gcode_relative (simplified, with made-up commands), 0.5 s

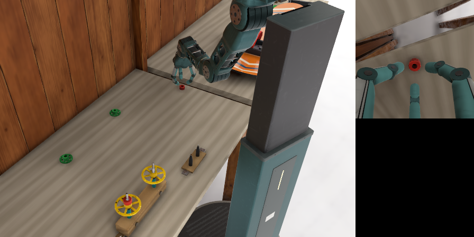R 568 -105 852, 0 0 -100, -92 40 0, 44, tips 0 -31 153, 26 15 152, -26 15 152. Base. Camera -664 793 1855, 63 -45 -63, -57 -82 1

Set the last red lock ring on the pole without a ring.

G91 G1 X0.6 Y-0.5 Z-30.6 A0.0 B0.0 C0.0 S31.2
M100 (thumb) 0.0 8.3 0.0
M100 (index) -6.6 -3.3 0.2
M100 (middle) 5.9 -3.1 0.3
